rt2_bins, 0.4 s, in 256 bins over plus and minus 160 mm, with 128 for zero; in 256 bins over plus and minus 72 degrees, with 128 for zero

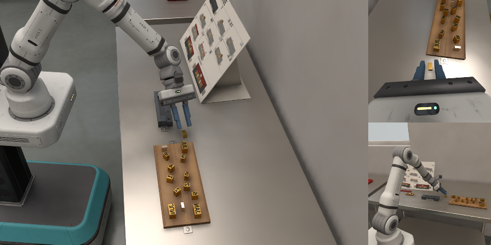R 630 -129 50, 30 -64 -71, -90 -43 0, 23. Base. Camera 663 -1051 955, -3 72 -70, 100 6 3

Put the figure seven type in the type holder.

0 128 127 121 128 128 128 201 128 128 128
